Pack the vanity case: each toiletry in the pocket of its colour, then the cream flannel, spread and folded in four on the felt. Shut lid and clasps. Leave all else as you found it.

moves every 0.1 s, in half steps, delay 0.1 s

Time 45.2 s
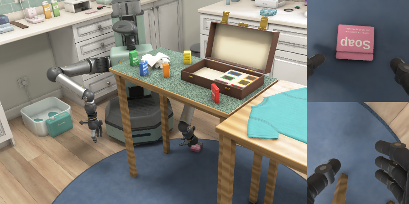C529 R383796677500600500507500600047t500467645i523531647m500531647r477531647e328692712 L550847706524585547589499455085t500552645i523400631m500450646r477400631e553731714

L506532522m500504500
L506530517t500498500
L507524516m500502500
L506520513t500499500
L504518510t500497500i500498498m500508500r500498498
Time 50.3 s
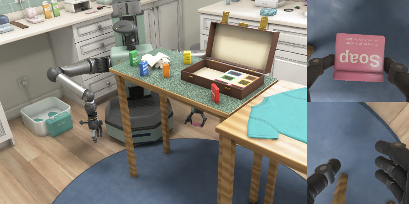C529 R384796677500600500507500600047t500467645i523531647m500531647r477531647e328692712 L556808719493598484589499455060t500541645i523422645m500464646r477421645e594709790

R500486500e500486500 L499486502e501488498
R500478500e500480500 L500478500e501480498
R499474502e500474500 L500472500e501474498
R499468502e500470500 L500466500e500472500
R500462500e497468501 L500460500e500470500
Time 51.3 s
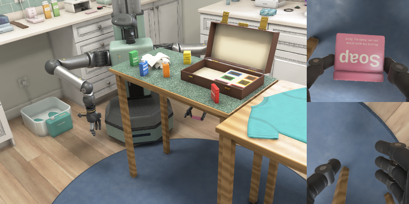C529 R384781677500600500507500600047t500467645i523531647m500531647r477531647e328677712 L556793719493598484589499455060t500541645i523422645m500464646r477421645e594695791

R499468502e500468500 L500466500e501468498
R499466502e500468500 L500464500e501468498
R500470500e499472497 L500468500e499470497
R500466500e501466498 L500464500e499466497
R500460500e500462500 L500460500e501462498
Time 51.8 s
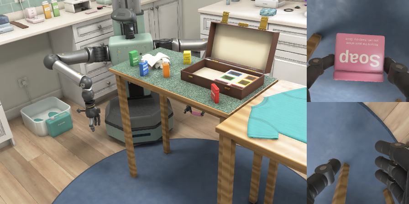C529 R384772677500600500507500600047t500467645i523531647m500531647r477531647e328668712 L556784719493598484589499455060t500541645i523422645m500464646r477421645e594686791

R500462500e500464500 L499464502e501464498
R499466502e500468500 L499466502e501468498
R499468502e500470500 L500468500e501470498
R500470500e500470500 L500468500e499468497
R500470500e501470498 L500468500e501470498
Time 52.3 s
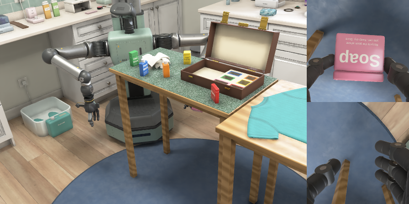C529 R384763677500600500507500600047t500467645i523531647m500531647r477531647e328659712 L556774719493598484589499455060t500541645i523422645m500464646r477421645e594676791

R499470502e500470500 L499468502e498470499
R499468502e500470500 L500468500e501470498
R500472500e501472498 L499470502e500472496
R500474500e501474498 L499472502e499474497
R497474501e500472500 L500472500e499472497
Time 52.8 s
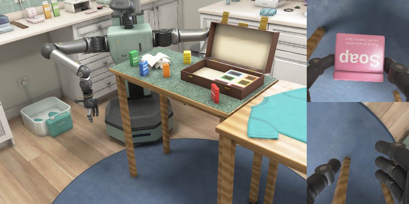C529 R384755677500600500507500600047t500467645i523531647m500531647r477531647e328651712 L556767719493598484589499455060t500541645i523422645m500464646r477421645e594668791

R497470501e498472499 L499470502e501472498
R499468502e500470500 L499468502e499470497
R499468502e501468498 L500466500e499468497
R500466500e501468498 L499466502e499468497
R500464500e501466498 L498462499e500466496
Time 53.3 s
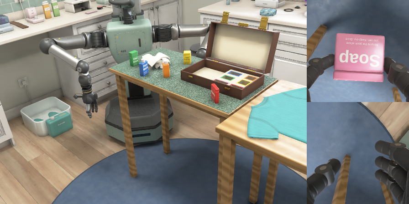C529 R383746677500600500507500600047t500467645i523531647m500531647r477531647e328643712 L556758719493598484589499455060t500541645i523422645m500464646r477421645e594660791

R499464502e500464500 L499462502e500466496
R500464500e500466500 L500464500e501466498
R500468500e501470498 L500468500e501468498
R499468502e501468498 L500466500e500468496
R499464502e500466500 L500464500e501466498
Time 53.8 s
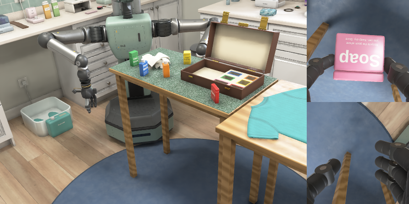C529 R384737677500600500507500600047t500467645i523531647m500531647r477531647e328633712 L556749719493598484589499455060t500541645i523422645m500464646r477421645e594651791

R499466502e500468500 L499466502e501468498
R500468500e501470498 L499468502e501470498
R500470500e501470498 L499468502e501470498
R499470502e501468498 L500468500e499468497
R499468502e501468498 L499466502e500468496
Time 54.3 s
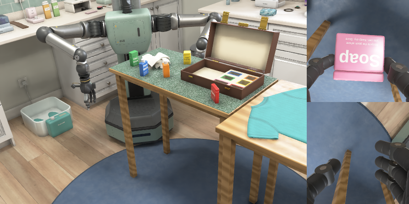C529 R384728677500600500507500600047t500467645i523531647m500531647r477531647e328625712 L556740719493598484589499455060t500541645i523422645m500464646r477421645e594642791

R499464502e500466500 L500462500e501466498
R500464500e500466500 L499462502e499466497
R500468500e501468498 L499468502e500468496
R499468502e501470498 L499470502e500470496
R499468502e500468500 L498468499e499468497
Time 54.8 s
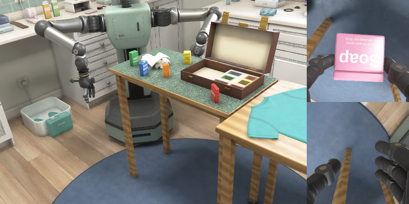C529 R384719677500600500507500600047t500467645i523531647m500531647r477531647e328616712 L556731719493598484589499455060t500541645i523422645m500464646r477421645e594633791

R499464502e500466500 L498462499e501468498
R499466502e500468500 L499464502e501468498
R499470502e501470498 L499468502e501470498
R499470502e501470498 L499470502e501470498
R498468499e501470498 L500466500e500468496
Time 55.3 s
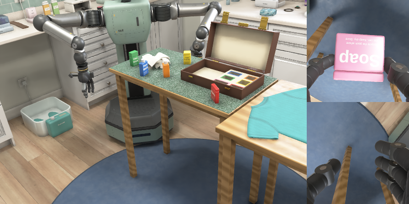C529 R384711677500600500507500600047t500467645i523531647m500531647r477531647e328607712 L556722719493598484589499455060t500541645i523422645m500464646r477421645e594624791

R498466499e501468498 L500464500e500466496
R499466502e501466498 L499466502e499466497
R499462502e501462498 L499462502e501464498
R499464502e501464498 L499464502e500462496
R499470502e501466496 L499468502e500462494
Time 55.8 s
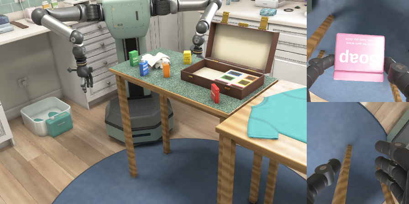C529 R384701677500600500507500600047t500467645i523531647m500531647r477531647e328597712 L556713719493598484589499455060t500541645i523422645m500464646r477421645e594614791

R500476500e501470496 L499474502e500466494
R500484500e501480498 L500482500e500478494
R499488502e500490500 L499488502e500488496
Re500496500 Le499496497
hold
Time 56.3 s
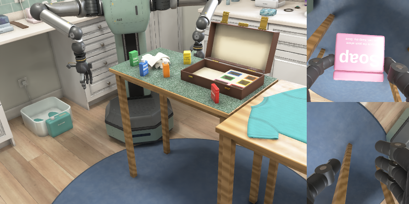C529 R384696677500600500507500600047t500467645i523531647m500531647r477531647e328593712 L556708719493598484589499455060t500541645i523422645m500464646r477421645e594609790

hold
hold
R500496500 L499494502
R500490500e500492500 L499490502e501494498
R499482502e500482500 L499482502e500484496
R499474502e500474500 L499472502e500474496
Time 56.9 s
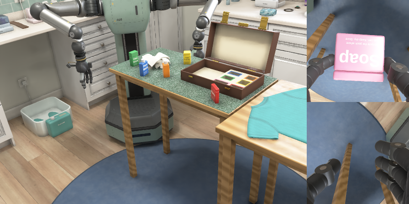C529 R384695677500600500507500600047t500467645i523531647m500531647r477531647e328591712 L556707719493598484589499455060t500541645i523422645m500464646r477421645e594607790

R497468501e500470500 L498466499e499470497
R497460501e499466502 L499460502e500470500
R499460502e499468502 L500460500e497470501
R499464502e500470500 L499464502e498472499
R499470502e501470498 L500466500e499472497
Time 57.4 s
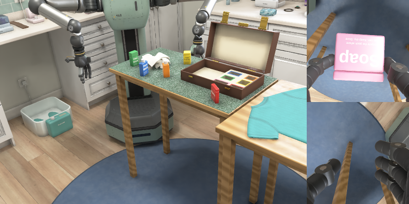C529 R384685677500600500507500600047t500467645i523531647m500531647r477531647e328582712 L556698719493598484589499455060t500541645i523422645m500464646r477421645e594599791

R499470502e501470498 L499468502e500470496
R499470502e501470498 L499470502e500470496
R499468502e501470498 L499468502e500470496
R499466502e501468498 L500466500e500468496
R499466502e501466498 L499466502e500466496
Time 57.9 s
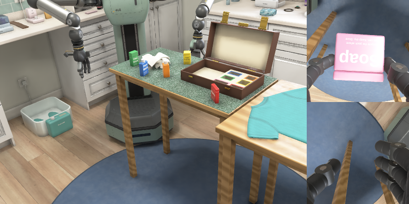C529 R384677677500600500507500600047t500467645i523531647m500531647r477531647e328573712 L556689719493598484589499455060t500541645i523422645m500464646r477421645e594591791

R499462502e501464498 L499460502e501464498
R499462502e501462498 L499460502e501462496
R499462502e501462498 L499460502e500462496
R500462500e501462498 L499462502e500462496
R500458500e500462500 L499458502e500462496
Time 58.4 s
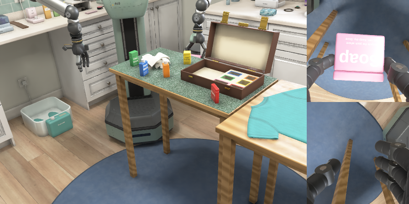C529 R384667677500600500507500600047t500467645i523531647m500531647r477531647e328563712 L556679719493598484589499455060t500541645i523422645m500464646r477421645e594580791

R499462502e500464500 L498460499e500464496
R499468502e501468498 L499468502e500468496
R499466502e501466498 L500464500e501468498
R497464501e501466498 L499464502e501466498
R499464502e501464498 L499464504e500464496
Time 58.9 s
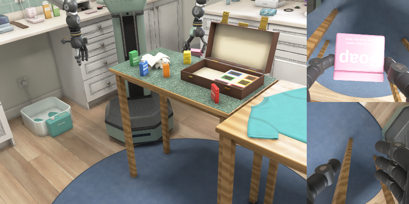C529 R384657677500600500507500600047t500467645i523531647m500531647r477531647e328553712 L556669719493598484589499455060t500541645i523422645m500464646r477421645e594571791

R499464502e501462498 L499462502e500462496
R499462502e501462498 L498460499e500462496
R499458502e500460500 L497456501e500460496
R497460501e500462500 L499460502e501460496
R497462501e500462500 L499462504e501462498
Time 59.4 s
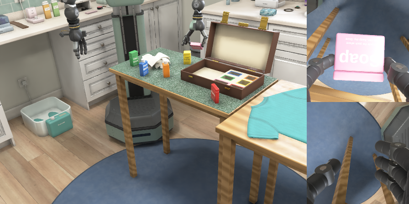C529 R384647677500600500507500600047t500467645i523531647m500531647r477531647e328543712 L556658719493598484589499455060t500541645i523422645m500464646r477421645e594560791

R499464502e501464498 L499462502e501466498
R499464502e501466498 L499464502e500466496
R499464502e501466498 L499462502e500464496
R499462502e501462498 L499460502e500462496
R499462502e501462498 L499462502e500462496
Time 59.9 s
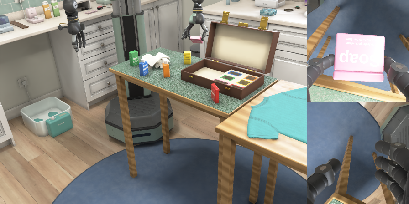C529 R384637677500600500507500600047t500467645i523531647m500531647r477531647e328533712 L556648719493598484589499455060t500541645i523422645m500464646r477421645e594550791

R499462502e501462498 L499462502e500462496
R499460502e501462498 L499460502e501462496
R499460502e501462498 L499458502e501462496
R499462502e501462498 L499460502e500462496
R499464502e501462498 L499464502e500462496
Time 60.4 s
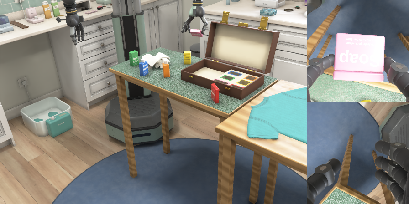C529 R384626677500600500507500600047t500467645i523531647m500531647r477531647e328522712 L556638719493598484589499455060t500541645i523422645m500464646r477421645e594540791

R499468502e501464496 L499468502e500462494
R497478501e501472496 L497476501e501468492
R497486501e501482498 L497484501e500480494
R499492502
hold
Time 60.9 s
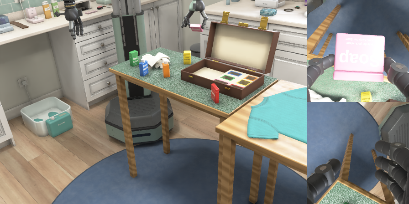C529 R384620677500600500507500600047t500467645i523531647m500531647r477531647e328516712 L556632719493598484589499455060t500541645i523422645m500464646r477421645e594533790

L499494502
hold
hold
L485500490494502504500
L471504475486502507500
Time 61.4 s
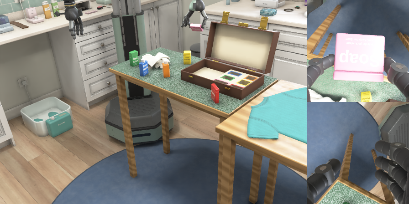C529 R384620677500600500507500600047t500467645i523531647m500531647r477531647e328516712 L555632719492598484589499455060t500541645i523422645m500464646r477421645e594533790

L454510460476502512500
L440512450468504515500
L434514443465506518500
L431514440464506520500
L432514438464506520500
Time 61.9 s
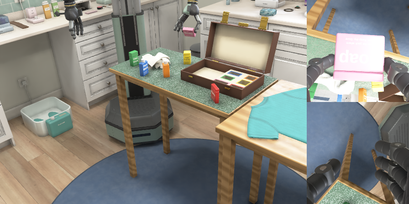C529 R384620677500600500507500600047t500467645i523531647m500531647r477531647e328516712 L540635705478589460587500451060t500541645i523422645m500464646r477421645e594534787

L431516440464504520500
L430516439463504522500
L433516441464506520500e489546435
L433520441466506521500
L435526446468504521500
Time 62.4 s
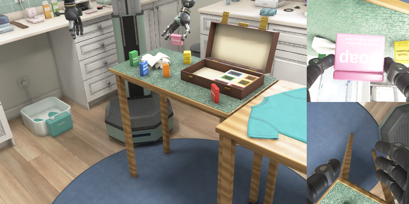C529 R384620677500600500507500600047t500467645i523531647m500531647r477531647e328516712 L521640687460566437585500447060t500541645i523422645m500464646r477421645e592543770

L458534464478502513500
L479544483487502506500
R499498504 L491538496
L497528501
L501520503
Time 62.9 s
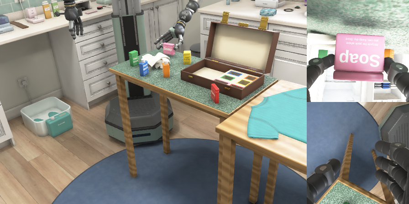C529 R384620677500600500507500600047t500467645i523531647m500531647r477531647e328516712 L513650680453553429584500445060t500541645i523422645m500464646r477421645e587555760

L499516502
hold
hold
Lt500484498m500524495r500501500
Lt500495500m500508499
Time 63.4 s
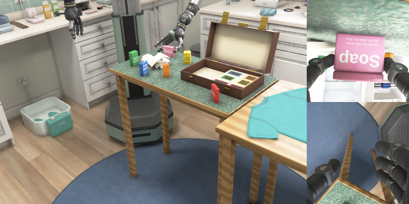C529 R384620677500600500507500600047t500467645i523531647m500531647r477531647e328516712 L513652680454553429584500445060t500541645i523422645m500464647r477422645e586556759

Lt500501500m500500501r500499500
Lm500499500r500499500
Lt500501500
Lt500501500m500500499
Lt500503501m500498500
Lt500509501i500492496m500493500r500493496
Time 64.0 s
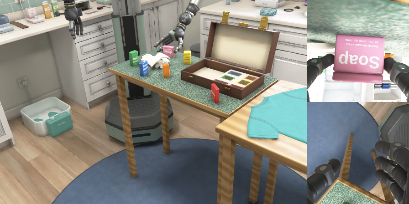C529 R384620677500600500507500600047t500467645i523531647m500531647r477531647e328516712 L513653680454553429584500445065t500543645i523422645m500461647r477421645e586556759

Lt500512500i500486492m500489500r500487492
Li500483489r500483489
L501498503i500487491r500487491
L509490514i500489492r500489492
L517478528t500500499i500491494r500492494
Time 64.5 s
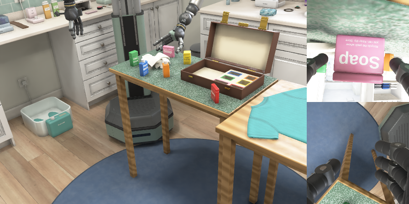C529 R384620677500600500507500600047t500467645i523531647m500531647r477531647e328516712 L513652680454553429584500445087t500555645i523405635m500451647r477404635e587555760

L523468539
L527462545503504499500t500497500
L525454540514516491500i500499499
L518444531525528482500t500497500
L510442519529536475500
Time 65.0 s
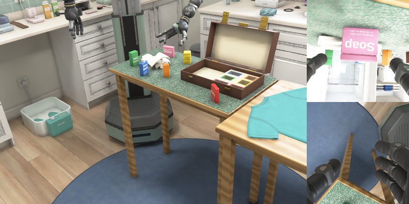C529 R384620677500600500507500600047t500467645i523531647m500531647r477531647e328516712 L520643691451560437579500439086t500553645i523398630m500450647r477398629e593542774

L504448510532540470500
L502450505533542466500
L501448503531542461500
L500446504529542455500
L500444506526544452500
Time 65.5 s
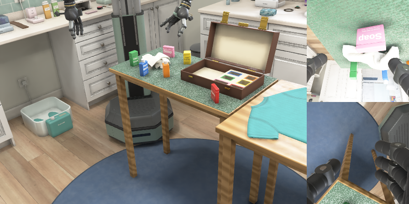C529 R384620677500600500507500600047t500467645i523531647m500531647r477531647e328516712 L521629694459588475551500414084t500552645i523398629m500450647r477398629e592534764

L498444506521546452500
L498446506517544453500e452448379
L498454506511536457500e449444396
L498464506507528466500e449446417
L500480504504516480500e467466452
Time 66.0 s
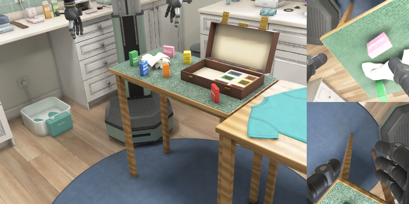C529 R383620677500600500507500600047t500467645i523531647m500531647r477531647e328516712 L522616696494600498515499401084t500552645i523398629m500450647r477398629e581521738

L500490500501508492500
hold
L501500503
hold
Lt500502501i500502502m500497501r500503502
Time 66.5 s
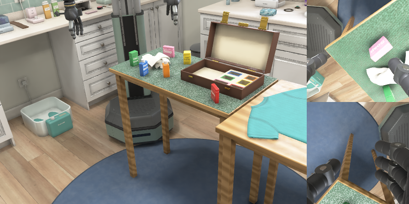C529 R384620677500600500507500600047t500467645i523531647m500531647r477531647e328516712 L522615696500600500510500400084t500552645i523398629m500450647r477398629e579519735

Lt500509502i500510508m500491501r500509507
Lt500517502i500520514m500484501r500516512
Lt500520500i500525515m500484500r500523514
Lt500514499r500520511
Li500512505m500491499
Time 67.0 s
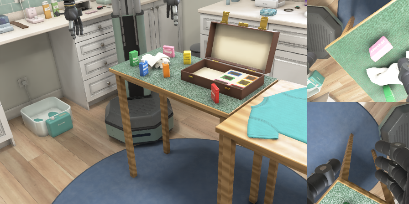C529 R384620677500600500507500600047t500467645i523531647m500531647r477531647e328516712 L522615696500600500510500400121t500571646i523421645m500432647r477420644e579519735

Lt500506498i500505502m500494499r500506502
Lt500504499
hold
B501498502
B503493505
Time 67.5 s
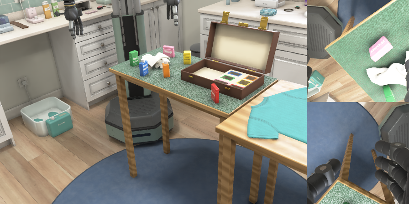C529 R384620677500600500507500600047t500467645i523531647m500531647r477531647e328516711 L522615697500600500510500400126t500576645i523426647m500426647r477426647e579519735

B506486508
B509479511
B512474515
B514468519
B516463522
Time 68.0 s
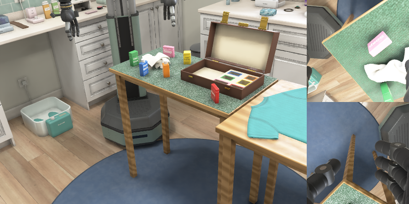C529 R378620667500600500502500600047t500467645i523531647m500531647r477531647e321516699 L515615694500600500515500401126t500576645i523426647m500426647r477426647e570519735

B519459525
B521455527
B524450528
B528445531
B530442533
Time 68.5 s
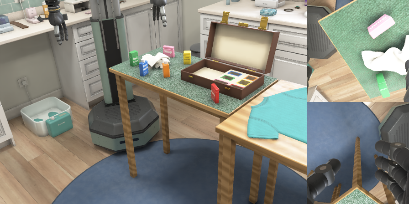C529 R367619648500600499491501600047t500467645i523531647m500531647r477531647e309516670 L500613690500600499526499403126t500576645i523426647m500426647r477426647e552520735

B531440536
B530439537
B529439539
B528437541
B527437540
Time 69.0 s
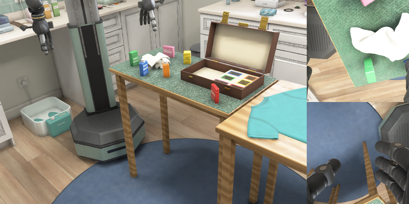C529 R359620614500600500477500597047t500467645i523531647m500531647r477531647e300516629 L485614675500600500539500408126t500576645i523426647m500426647r477426647e528520730

B528435540
B528438539
B530438539
B530440539
B530442538
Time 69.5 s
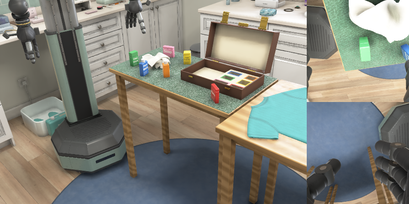C529 R353619584500600499462501593047t500467645i523531647m500531647r477531647e293516588 L469614663500600499552499415126t500576645i523426647m500426647r477426647e503520720

B527447535
B525448531
B521451528
B518455525
B515461522
